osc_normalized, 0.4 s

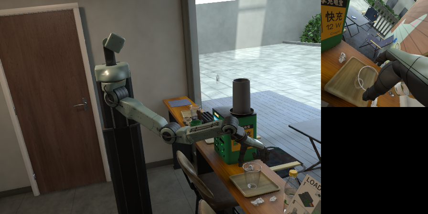R 542 623 156, 0 0 -100, 1 100 0, 106, tips 19 -7 149, 30 119 150, 8 119 150, -14 49 79. Base. Camera 1634 1 881, -94 16 -31, 20 97 -11

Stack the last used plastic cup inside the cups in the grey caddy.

[0.004, 0.000, -0.012, 0.000, 0.000, 0.000, -0.85, 0.000, 0.000, 0.000, 0.000, 0.000, 0.000, 0.000, 0.000, 0.000, 0.000, 0.000, 0.000, 0.000, 0.000, 0.000]
